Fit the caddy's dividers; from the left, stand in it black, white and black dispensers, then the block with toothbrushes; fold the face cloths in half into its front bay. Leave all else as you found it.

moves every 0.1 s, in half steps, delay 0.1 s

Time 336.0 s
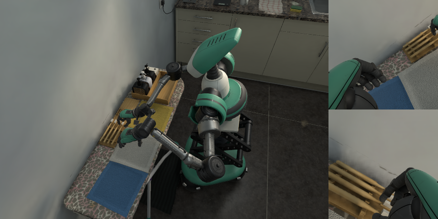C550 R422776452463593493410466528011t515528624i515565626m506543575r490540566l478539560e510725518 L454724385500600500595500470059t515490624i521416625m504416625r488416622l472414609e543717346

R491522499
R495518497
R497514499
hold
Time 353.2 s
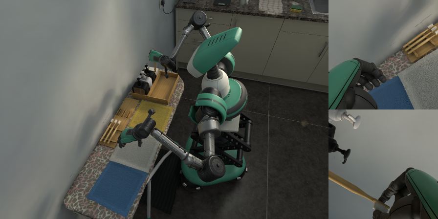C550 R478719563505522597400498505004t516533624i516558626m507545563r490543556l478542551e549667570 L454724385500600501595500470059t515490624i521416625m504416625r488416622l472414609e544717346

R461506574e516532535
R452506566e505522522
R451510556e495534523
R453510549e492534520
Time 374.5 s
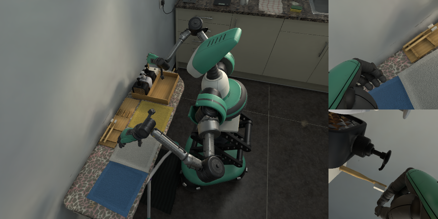C550 R473741580511533594401500512000t515541625i516555626m507543573r490540565l479539559e548683581 L454724385500600500595500470059t515490624i521416625m504416625r488416622l472414609e543718346

Rt501509497i501492497m500500498r500500499l500500498
Rt501508498i501494498m500500497r500500497l501500497
Rt501505498i501496498m500500497
Ri501496499m500500497r500500497l501500497
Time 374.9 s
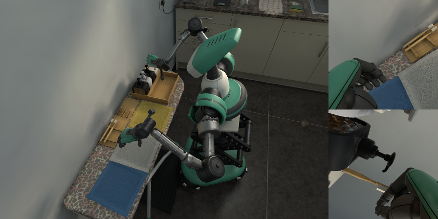C550 R473743580511533594401500512000t515543625i516554626m507543572r490540564l479539558e547683581 L454724385500600500595500470059t515490624i521416625m504416625r488416622l472414609e543718346

Rm500500497r500501498l500501498
Rr500501498
Rm500501499
hold
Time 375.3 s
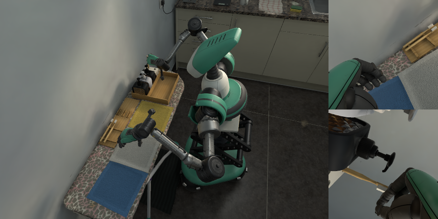C550 R473743580511533594401500512000t515543624i517554626m507543569r490541561l479540555e547683581 L454724385500600500595500470059t515490624i521416625m504416625r488416622l472414609e543718346

hold
hold
Rt500504499i500496499
hold
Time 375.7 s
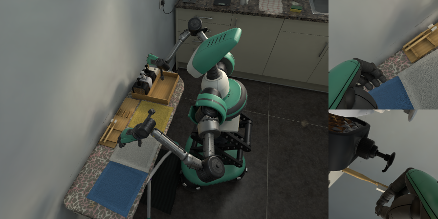C550 R473743580511533594401500512000t515543624i517554626m507544569r490541561l479540555e547683581 L454724385500600500595500470059t515490624i521416625m504416625r488416622l472414609e543718346

hold
Rt501504498
hold
hold
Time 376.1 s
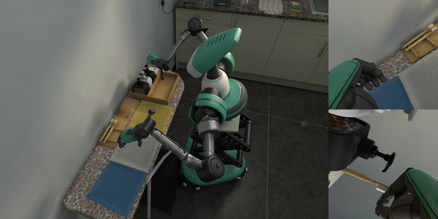C550 R473743580511533594401500512000t515542624i516554626m507544569r490541561l479540555e547683581 L454724385500600500595500470059t515490624i521416625m504416625r488416622l472414609e543718346

hold
Ri501497499
hold
hold
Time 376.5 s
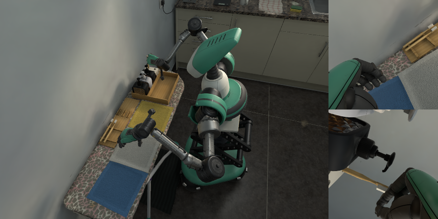C550 R473743580511533594401500512000t515542624i517553626m507544569r490541561l479540555e547683581 L454724385500600500595500470059t515490624i521416625m504416625r488416622l472414609e543718346

R506488498t500503499i500498499
R513472494t500500499i500500499m500499503r500500502l500500502
R523456492t500492500i499507500m500499505r500501503l500499504
R532446494t500493500m499500505r500501503l500499504
R539446504494506502500t500492501i499507501r500500502
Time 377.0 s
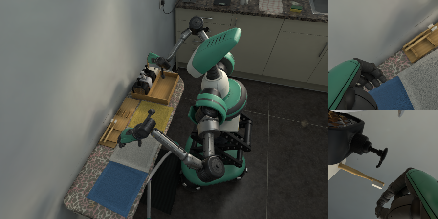C550 R476736579511533594401500512000t515538624i516557625m507543572r490541563l479539558e552680582 L454724385500600500595500470059t515490624i521416625m504416625r488416622l472414609e543718346

R543452515485512505500t500493500i499506500m500500501e555504526
R545464529477518508500t500495500r500499501e559528537
R549478539473520509500r500499501e561538537
R549486547473522509500e563546536
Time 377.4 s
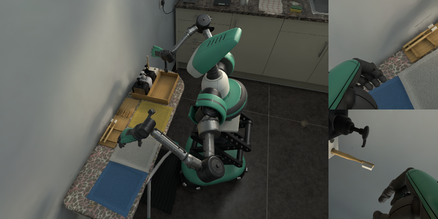C550 R484728581516543589402498519007t515531624i515563626m506544574r490541565l479539559e562682587 L454724385500600501595500470059t515490624i521416625m504416625r488416622l472414609e543718346

R549488547473522509500e564552534
R552488548472522509500r500500501
R552488548472524509500
R550488549473524509500e556546515
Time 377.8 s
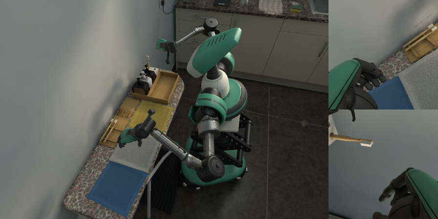C550 R497726592526563573407497536009t515530624i515564626m507543574r490540566l479539559e579694595 L454724385500600501595500470059t515490624i521416625m504416625r488416622l472414609e543718346

R550492551473522509500
R550498555473522509500
R549502558472522511500
R547508558472522509500
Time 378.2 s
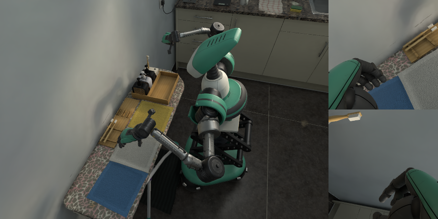C550 R507725602532578554414500551009t515530624i515564626m507543574r490540566l479539559e591705597 L454724385500600501595500470059t515490624i521416625m504416625r488416622l472414609e543718346

R545512561473522509500
R544512563473522509500
R544514563472522509500
R546514563472522509500
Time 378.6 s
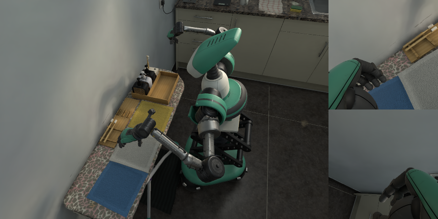C550 R516728612533588535422504562009t515530624i515564626m507543574r490540566l479539559e598712596 L454724385500600501595500470059t515490624i521416625m504416625r488416622l472414609e543718346

R546514563473522509500
R546514563474522511500
R546514563474520511500
R547514565473520509500
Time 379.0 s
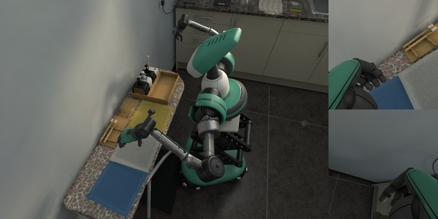C550 R525732624530595511432513572009t515530624i515564626m507543574r490540566l479539559e604718594 L454724385500600501595500470059t515490624i521416625m504416625r488416622l472414609e543718346

R549514564473522509500
R545514559473522509500e513502496
R542514556475520508500e509496497
R534512546479516507500e506496498
